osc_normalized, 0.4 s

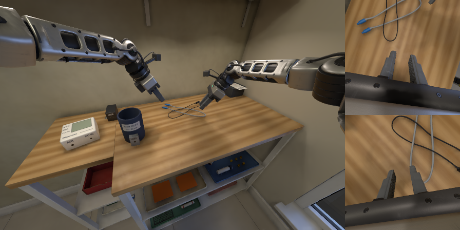R 598 -270 96, 19 48 -86, 94 -35 1, 30. L 581 -56 173, 20 -48 -85, -96 -28 -7, 27. Base. Head -12 35. Camera 126 -18 399, 80 -16 -58, -20 -98 0

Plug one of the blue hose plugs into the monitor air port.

[0.084, -0.016, -0.178, 0.042, 0.000, -0.148, 0.45, 0.192, -0.125, -0.263, -0.187, -0.121, 0.685, 0.51, 0.000, 0.000, 0.000, 0.000, 0.000]
